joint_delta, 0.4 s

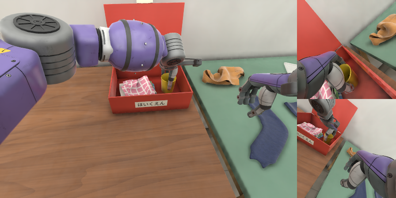R joints 138 71 -103 128 -115 63 -126, 491 -224 133, 0 0 -100, 98 17 0, 30, tips 15 24 124, 21 69 125, 4 69 125, -12 70 121. L joints 125 11 -107 70 60 -61 75, 673 -5 51, 0 0 -100, -100 -5 0, 51, tips 15 -13 124, 20 -78 125, 4 -80 125, -12 -73 121. Torso joints 329. Base. Head 9 46. Camera 193 12 431, 69 11 -72, 15 -99 0

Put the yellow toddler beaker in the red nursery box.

R500500500500500500500501t500500500i500501500m500500500r500500500 L498499500499498501500504t500503500i500497500m500497500r500498500
